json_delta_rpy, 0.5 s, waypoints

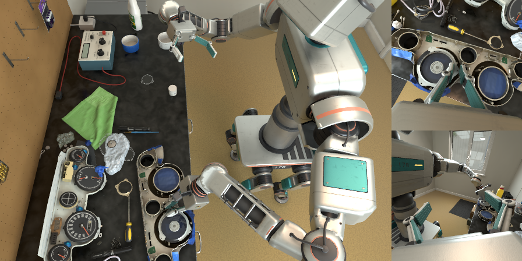R 470 -81 1073, -40 91 -7, 86 41 30, 144. L 597 419 825, 54 12 -83, 21 -98 -1, 18. Camera 567 684 1838, -7 -50 -86, -100 7 4

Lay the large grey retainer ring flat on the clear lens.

{"right": {"position": {"x": -0.1, "y": 0.0, "z": 0.2}}, "left": {"position": {"x": 0.0, "y": -0.1, "z": -4.0}, "rotation": {"roll": 0.0, "pitch": 0.0, "yaw": -0.2}, "grip": 0.20}}
